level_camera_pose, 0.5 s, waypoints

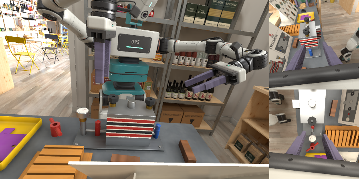R -86 144 419, 1 100 0, -6 0 -100, 56. L 250 171 496, -86 50 -8, -9 0 100, 56. Base. Camera 1265, 5 39 92, 99 -12 0
R478536355501600500494500400056 L562543374414550492491500600056 B500500500

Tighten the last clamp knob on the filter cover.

R470535353500600500494500400056
